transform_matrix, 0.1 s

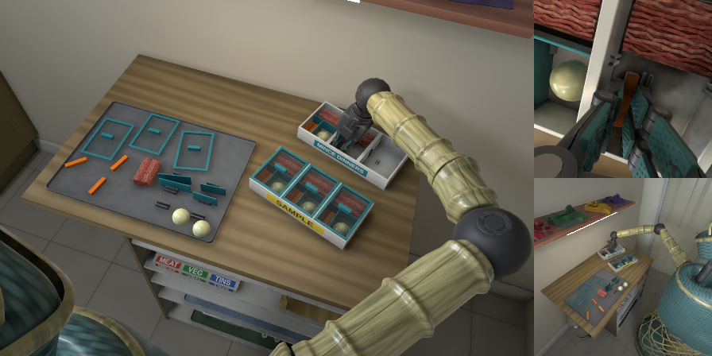R 861 -399 29, 8 16 -98, -48 -86 -18, 12. Base. Camera 43 -258 954, 58 5 -82, 16 -99 5
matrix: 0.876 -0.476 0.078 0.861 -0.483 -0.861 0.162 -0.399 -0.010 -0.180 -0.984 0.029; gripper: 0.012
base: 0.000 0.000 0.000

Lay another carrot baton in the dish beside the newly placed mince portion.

matrix: 0.876 -0.476 0.079 0.860 -0.483 -0.861 0.161 -0.399 -0.009 -0.179 -0.984 0.028; gripper: 0.009
